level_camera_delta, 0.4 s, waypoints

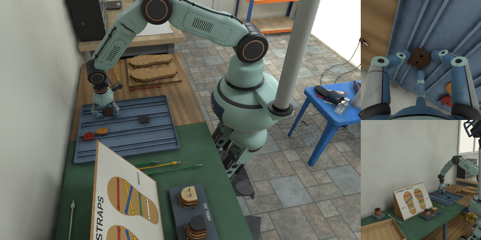R -343 772 875, -6 98 20, 16 20 -97, 52, tips 0 -34 147, 29 17 147, -29 17 147. Base. Camera 797, 0 69 73, 100 0 0

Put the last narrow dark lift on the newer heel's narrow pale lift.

R500500500500500500488t500506500i495497500m506497500 B500500500
